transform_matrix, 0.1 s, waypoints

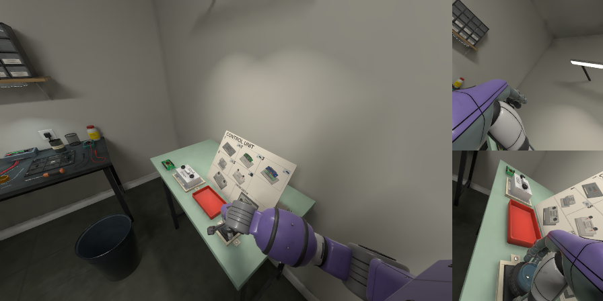R 473 -161 39, 0 -2 -100, 99 -15 0, 61, tips 15 9 124, 23 84 126, 6 84 125, -10 41 60. L 479 310 410, 36 -92 -12, -89 -31 -34, 96, tips 15 12 123, 21 -106 124, 4 -106 125, -13 -107 122. Base. Head -20 30. Camera 140 -31 585, 81 -30 -50, -34 -94 0
right matrix: 0.148 0.989 -0.002 0.473 0.989 -0.148 -0.019 -0.161 -0.019 0.000 -1.000 0.039; gripper: 0.061; thumb: 0.015 0.009 0.124; index: 0.023 0.084 0.126; middle: 0.006 0.084 0.125; ring: -0.010 0.041 0.060
left matrix: -0.274 -0.890 0.364 0.479 -0.235 -0.305 -0.923 0.310 0.933 -0.339 -0.125 0.410; gripper: 0.096; thumb: 0.015 0.012 0.123; index: 0.021 -0.106 0.124; middle: 0.004 -0.106 0.125; ring: -0.013 -0.107 0.122
base: 0.000 0.000 0.000
head: -0.351 0.523

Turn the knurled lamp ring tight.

right matrix: -0.665 0.747 0.006 0.474 0.746 0.665 -0.013 -0.161 -0.013 -0.004 -1.000 0.041; thumb: 0.015 0.008 0.124; middle: 0.007 0.085 0.125; ring: -0.010 0.040 0.065
left matrix: -0.273 -0.890 0.366 0.479 -0.236 -0.307 -0.922 0.311 0.933 -0.338 -0.126 0.409
head: -0.355 0.526
